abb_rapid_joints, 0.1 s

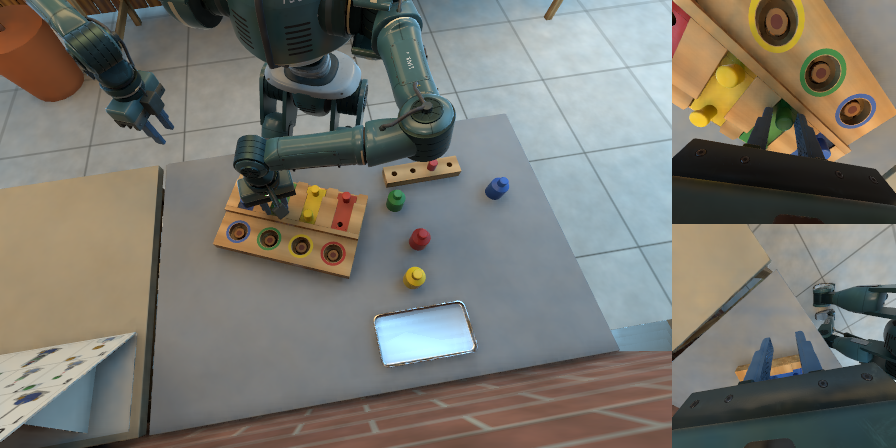R joints 132 50 -125 124 -68 76 -28, 361 -201 172, 0 0 -100, -100 -3 0, 32. L joints 92 28 -101 104 -90 80 108, 426 75 60, 0 -1 -100, 54 -84 0, 32. Torso joints 387. Base. Camera 694 323 728, -36 -13 -92, -28 96 -3
T_ROB_R: MoveAbsJ [131.9,49.8,-124.5,124.3,-68.3,76.0,-28.1], vmax, fine, tool0;
T_ROB_R: g_MoveTo 32.4;
T_ROB_L: MoveAbsJ [92.5,27.9,-101.0,103.5,-90.0,79.6,107.9], vmax, fine, tool0;
T_ROB_L: g_MoveTo 31.8;
Set_torso [387.4];
Set_base [0.0,0.0,0.0];

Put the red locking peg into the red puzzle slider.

T_ROB_L: MoveAbsJ [93.0,28.0,-100.6,103.7,-89.4,80.2,107.9], vmax, fine, tool0;
Set_base [0.0,0.1,0.0];
